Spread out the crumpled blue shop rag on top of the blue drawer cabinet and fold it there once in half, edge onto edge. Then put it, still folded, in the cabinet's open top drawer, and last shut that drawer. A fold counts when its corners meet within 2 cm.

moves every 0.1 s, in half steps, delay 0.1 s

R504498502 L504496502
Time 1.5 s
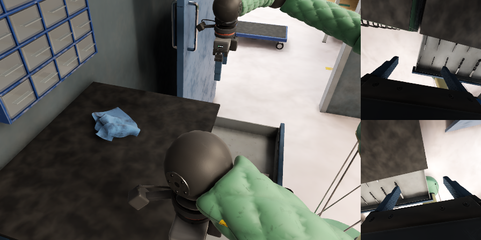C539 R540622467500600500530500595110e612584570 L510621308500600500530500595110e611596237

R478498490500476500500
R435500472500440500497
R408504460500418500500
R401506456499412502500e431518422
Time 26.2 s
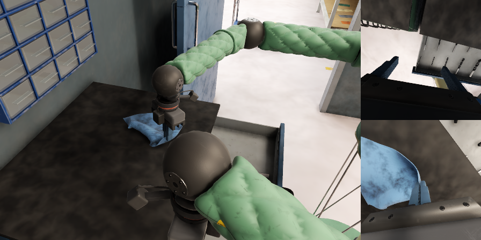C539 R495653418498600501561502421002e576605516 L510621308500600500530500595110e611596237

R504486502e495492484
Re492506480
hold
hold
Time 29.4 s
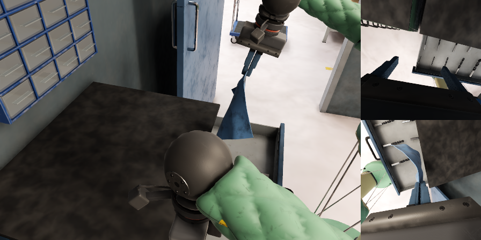C539 R550598421478597507407477529002e597558538 L510621308500600500530500595110e611595237

hold
hold
hold
hold
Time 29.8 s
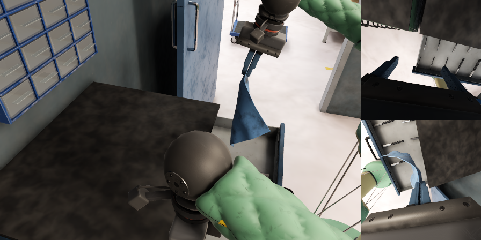C539 R550598421479597507407477529002e597558538 L510621308500600500530500595110e611595237

hold
hold
hold
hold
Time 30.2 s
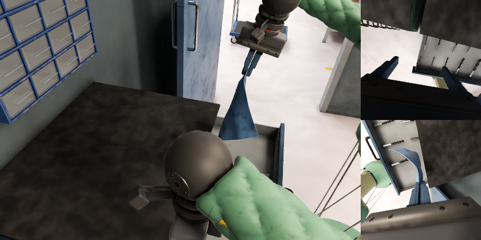C539 R550598421479597507407477529002e597558538 L510621308500600500530500595110e611595237

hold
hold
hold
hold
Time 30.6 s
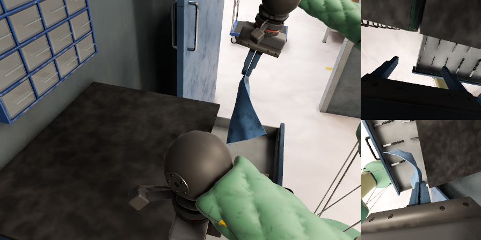C539 R550598421479597507407477529002e597558538 L510621308500600500530500595110e611595237

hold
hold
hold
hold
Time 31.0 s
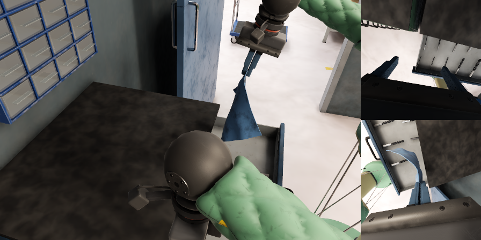C539 R550598421479597507407477529002e597558538 L510621308500600500530500595110e611595237

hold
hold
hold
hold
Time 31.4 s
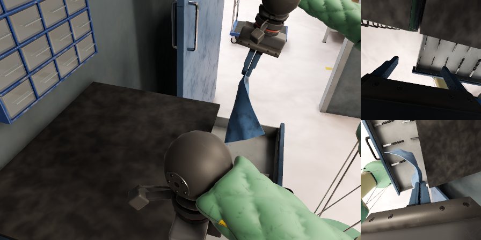C539 R550598421479597507407477529002e597558538 L510621308500600500530500595110e611595237

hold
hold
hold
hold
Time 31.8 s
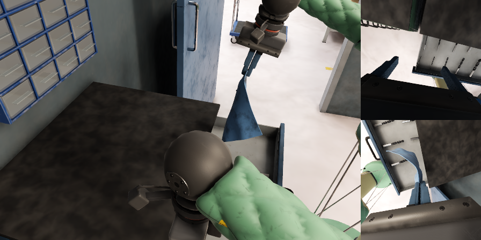C539 R550598421479597507407477529002e597558538 L510621308500600500530500595110e611595237

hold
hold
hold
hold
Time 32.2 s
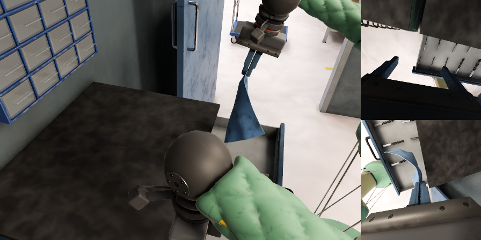C539 R550598421479597507407477529002e597558538 L510621308500600500530500595110e611595237

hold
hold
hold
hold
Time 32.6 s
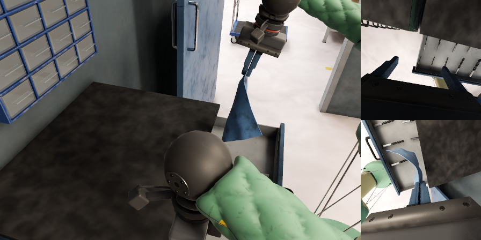C539 R550598421479597507407477529002e597558538 L510621308500600500530500595110e611595237

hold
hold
R502542501
R499586502
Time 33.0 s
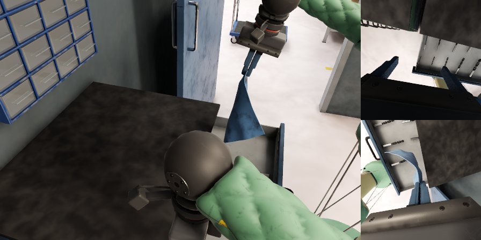C539 R550601421478597507407477529002e596559538 L510621308500600500530500595110e611595237

R498608504
R495604504e478558502
R493602505e480554499
R485596508498500499500e480560499
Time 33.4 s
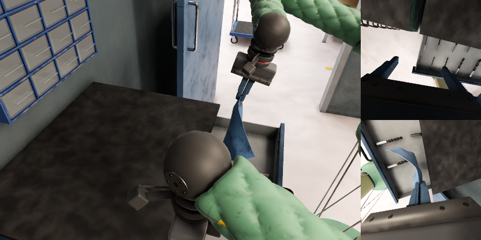C539 R548625422479597507407478529002e593571540 L510621308500600500530500595110e611595237

R461580513497500496500
R434564521496500491500
R417546528495500488500
R410532533497500489500e483542489
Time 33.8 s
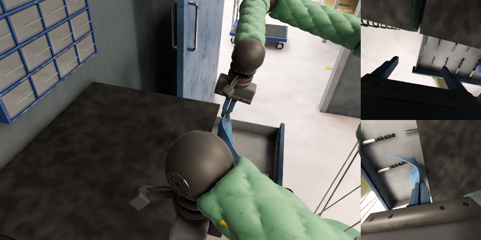C539 R535640426485599505406484529002e590583541 L510621308500600500530500595110e611595237

R408524532498500492500e483532482
R406520531498500492500e478534473
R409518531497500494500e478534470
R406518531497500496500e479528468
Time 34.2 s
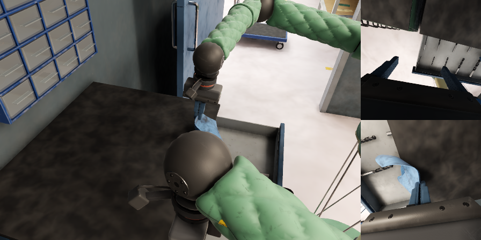C539 R514645432492600503405492529003e587589538 L510621308500600500530500595110e611596237

R405520533497502496500
R405518533498502495500
R405518533498500495500
R406518531498500495500e471524439
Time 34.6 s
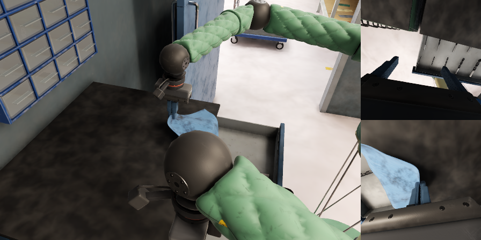C539 R493651439497600501405497530003e582595531 L510621308500600500530500595110e611596237

R408516532497500496500
R414514529499500497500
R421516528
R430512524
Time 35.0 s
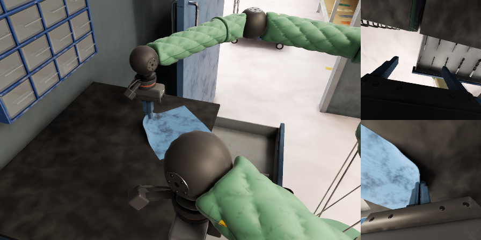C539 R473655445501600500405501530003e577599519 L510621308500600500530500595110e611596237

R435510524e475520423
R441510521499500502528e475516419
R464502512
R491494504501500503540
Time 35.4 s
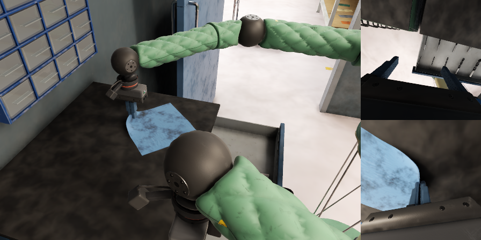C539 R461658449501600499405501530017e574601509 L510621308500600500530500595110e611596237

R504488502501500503540
R505484503500500500540
R504466500500500500529
R505446498500500500523
